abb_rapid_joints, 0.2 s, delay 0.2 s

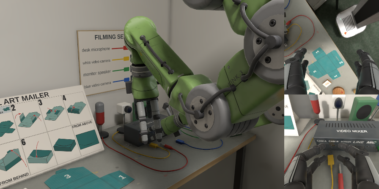R joints -9 -10 37 53 17 -28 86, 652 -88 64, 81 20 -56, 24 -97 0, 33, tips 19 -23 147, 18 25 147, -18 22 146, -18 -22 146. L joints -3 -54 87 87 117 160 91, 360 152 240, 4 -12 -99, -90 43 -9, 126, tips 18 74 147, 18 -74 147, -18 -74 147, -18 74 147. Torso joints 801. Base. Camera -224 557 507, 81 -54 -24, -55 -83 0
T_ROB_R: MoveAbsJ [-9.1,-10.0,36.9,53.4,16.9,-28.4,85.7], vmax, fine, tool0;
T_ROB_R: g_MoveTo 32.8;
T_ROB_R: Set_thumb [18.8,-23.3,146.5];
T_ROB_R: Set_index [18.4,25.4,147.0];
T_ROB_R: Set_middle [-18.4,21.7,146.4];
T_ROB_R: Set_ring [-18.4,-21.6,146.4];
T_ROB_L: MoveAbsJ [-3.5,-53.6,86.6,86.8,117.2,159.6,90.7], vmax, fine, tool0;
T_ROB_L: g_MoveTo 126.1;
T_ROB_L: Set_thumb [18.4,74.0,146.6];
T_ROB_L: Set_index [18.4,-74.1,146.5];
T_ROB_L: Set_middle [-18.4,-74.1,146.5];
T_ROB_L: Set_ring [-18.4,74.1,146.5];
Set_torso [800.9];
Set_base [0.0,0.0,0.0];

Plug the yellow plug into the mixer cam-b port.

T_ROB_R: MoveAbsJ [-7.5,-8.5,34.3,52.7,26.9,-29.8,74.2], vmax, fine, tool0;
T_ROB_R: g_MoveTo 29.7;
T_ROB_R: Set_thumb [18.8,-22.5,146.0];
T_ROB_R: Set_index [18.4,23.4,146.4];
T_ROB_R: Set_middle [-18.4,22.2,146.4];
T_ROB_R: Set_ring [-18.4,-22.0,146.3];
T_ROB_L: MoveAbsJ [-3.5,-53.5,86.6,86.7,117.2,159.6,90.7], vmax, fine, tool0;
Set_base [-0.1,0.0,0.0];
